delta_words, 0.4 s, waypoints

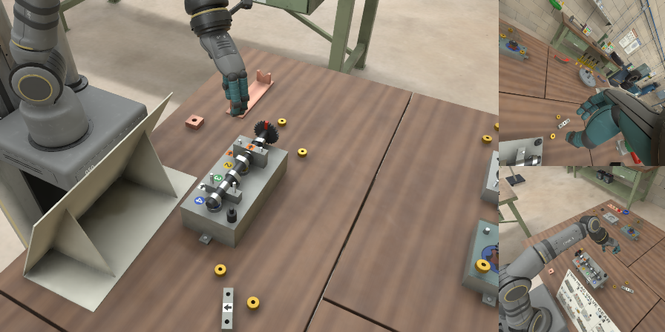R -24 433 593, 2 100 0, 36 0 -93, 33, tips 13 17 105, 18 62 106, 4 63 106. Base. Camera 1635, 0 70 71, 100 0 0

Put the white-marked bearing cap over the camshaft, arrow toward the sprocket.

R left 6 down 39 near 119 tipnear 1 ccw 24 close 1t500500500i500500500m500500500 B500500500
